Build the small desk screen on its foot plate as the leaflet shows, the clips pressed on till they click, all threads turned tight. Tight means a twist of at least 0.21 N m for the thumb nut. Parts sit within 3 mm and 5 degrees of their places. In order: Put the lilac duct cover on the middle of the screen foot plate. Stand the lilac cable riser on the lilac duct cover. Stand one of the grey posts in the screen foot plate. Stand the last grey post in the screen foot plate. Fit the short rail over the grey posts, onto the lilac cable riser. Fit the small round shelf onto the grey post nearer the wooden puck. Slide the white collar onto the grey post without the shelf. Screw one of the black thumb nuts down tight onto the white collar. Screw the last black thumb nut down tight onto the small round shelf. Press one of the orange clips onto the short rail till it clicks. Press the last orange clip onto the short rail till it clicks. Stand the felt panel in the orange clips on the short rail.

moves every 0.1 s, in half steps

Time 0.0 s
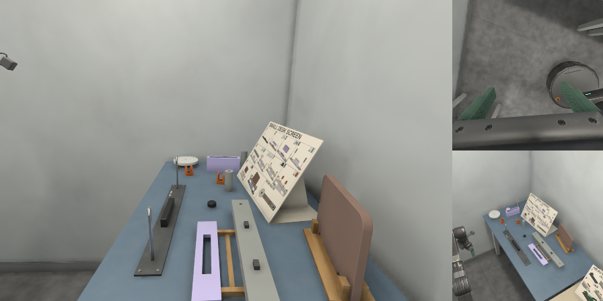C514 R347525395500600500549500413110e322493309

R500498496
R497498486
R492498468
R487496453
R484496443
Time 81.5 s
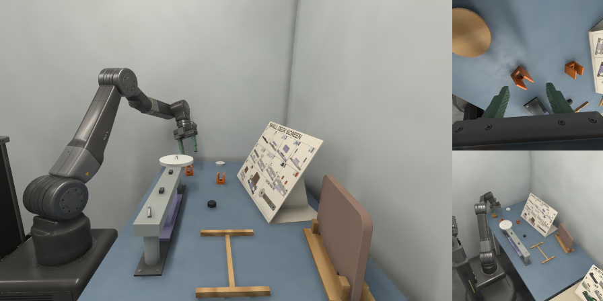C514 R460575527521590462590467470066e402495472

R581504571536486526500
R583504570539484523504
R585502569539482518500
R586502566539480514503
R583508565539480509500
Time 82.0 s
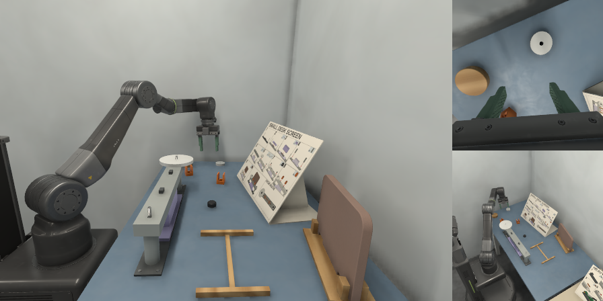C514 R481576544507600493597492478073e419505476

R578516563537482506500
R561538552529486503500
R541558540520490503500
R518562527510494502500
R505552513504498500500
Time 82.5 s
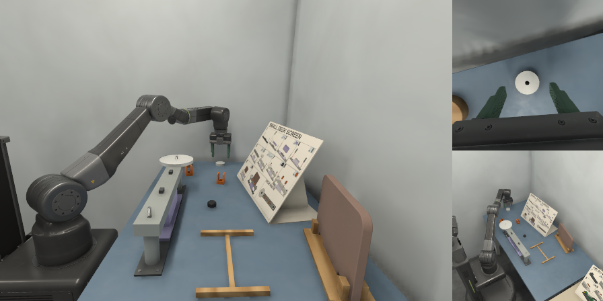C514 R495589557501599516599500489073e430518481

R498530505
hold
hold
R498498496
R498500496
R498512496
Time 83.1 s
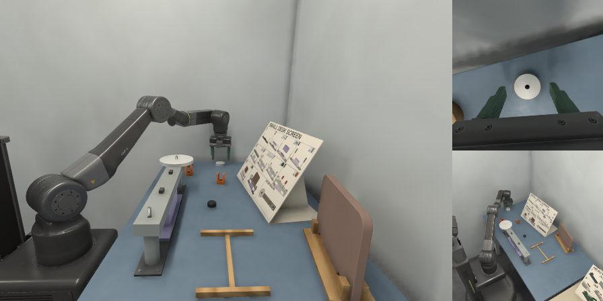C514 R495592558502599517599500489073e431519482

R496524497
R497530499
R497526499
hold
R499502498
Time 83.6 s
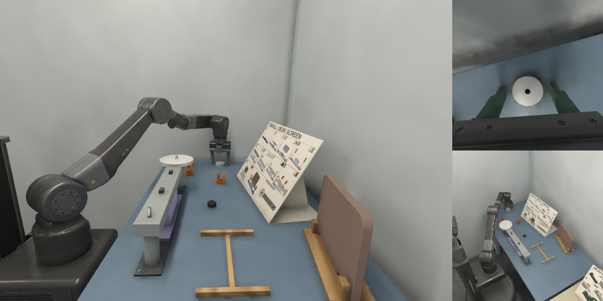C514 R495598558502599517599500488073e431520482

hold
R499498498500500500496
hold
hold
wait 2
R496498497500500500496
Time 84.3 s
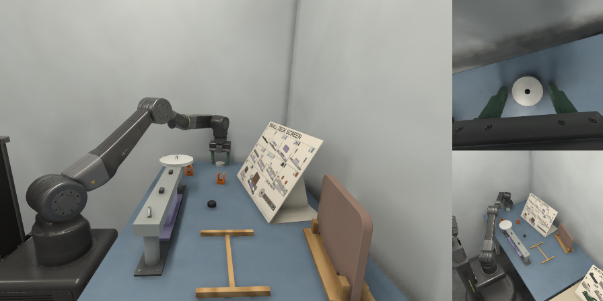C514 R495598558502599517599500489069e431520482

hold
R499496498500500500496
hold
R499498498500500500496
hold
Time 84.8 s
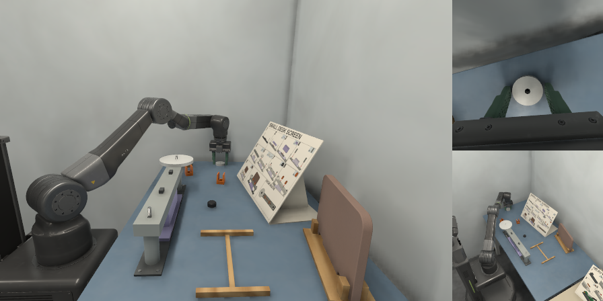C514 R495598557501599516599501489057e431520482

R497498499502500499496
hold
R499496498500500500496
hold
R499498498500500500496
